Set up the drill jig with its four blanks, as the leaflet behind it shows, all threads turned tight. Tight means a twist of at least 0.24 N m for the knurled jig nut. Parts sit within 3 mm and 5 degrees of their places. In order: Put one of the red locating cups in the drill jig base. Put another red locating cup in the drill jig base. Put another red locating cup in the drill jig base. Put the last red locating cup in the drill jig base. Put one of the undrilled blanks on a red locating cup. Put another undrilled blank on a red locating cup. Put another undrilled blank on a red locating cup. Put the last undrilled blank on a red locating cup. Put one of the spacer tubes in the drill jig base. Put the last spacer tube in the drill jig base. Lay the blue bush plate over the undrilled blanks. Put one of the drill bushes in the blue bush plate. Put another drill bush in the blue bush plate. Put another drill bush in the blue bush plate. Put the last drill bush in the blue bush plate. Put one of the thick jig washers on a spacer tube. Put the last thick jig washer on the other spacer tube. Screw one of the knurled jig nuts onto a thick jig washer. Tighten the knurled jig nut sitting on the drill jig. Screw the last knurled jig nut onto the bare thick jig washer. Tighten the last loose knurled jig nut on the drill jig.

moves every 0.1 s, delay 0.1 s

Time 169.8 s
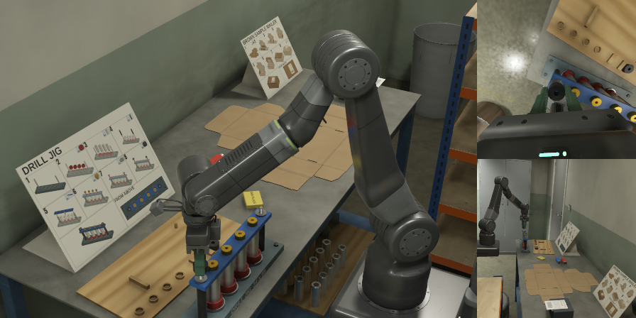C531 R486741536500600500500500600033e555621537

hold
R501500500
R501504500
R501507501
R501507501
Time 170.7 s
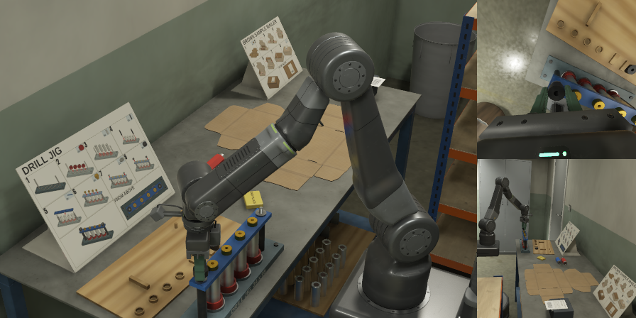C531 R486745536500600500501500600033e552622536

hold
R501500501
R501502501
R501503500
R501502500500504500500
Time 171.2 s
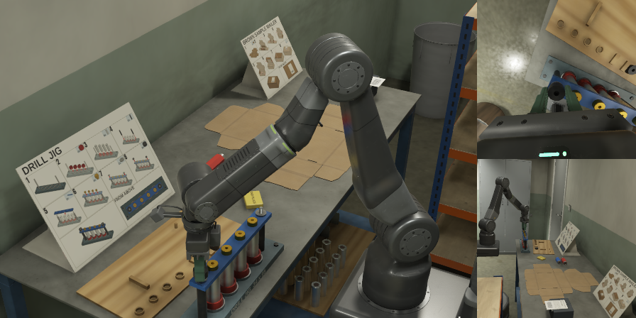C531 R485746536500600499501501600033e552622536

R501500500500524500500
R501500500500547500500
R501500500500558500500
R501500500500560500500
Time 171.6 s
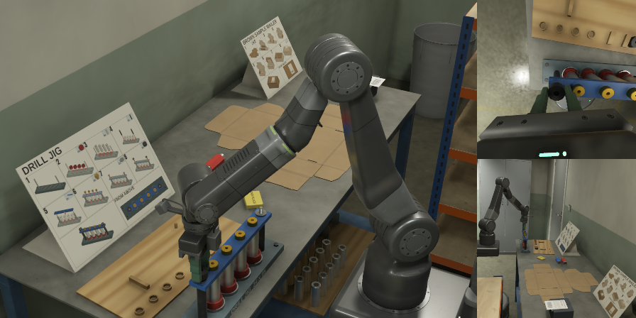C531 R485746536500600500545500589033e552622536

R501500500500560500500
R501500500500560500500
R501500500500560500500
R501500500500561500500
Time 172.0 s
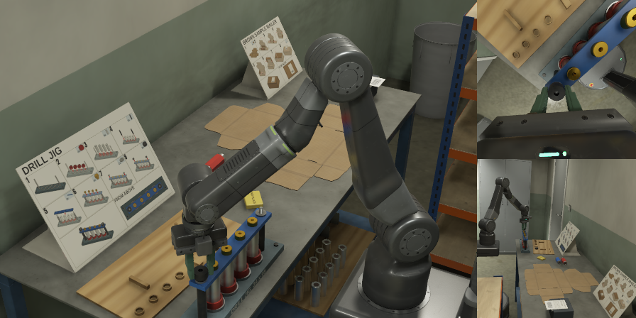C531 R485746536500600500597500522033e552622536

R501500500500561500500
R501500500500560500500
R501500500500560500500
R501500500499560500500
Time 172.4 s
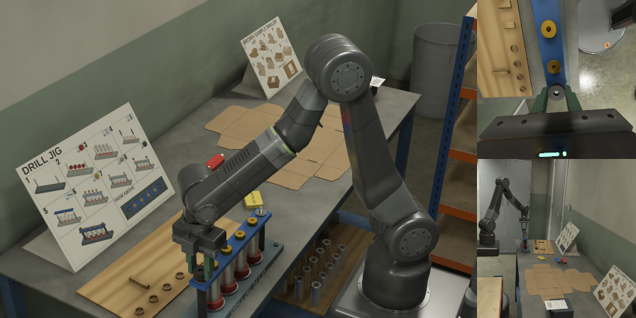C531 R486746536500600500579500439033e552622536

R501500500499560500500
R501500500500561500500
R501500500500561500500
R501500500500560500500
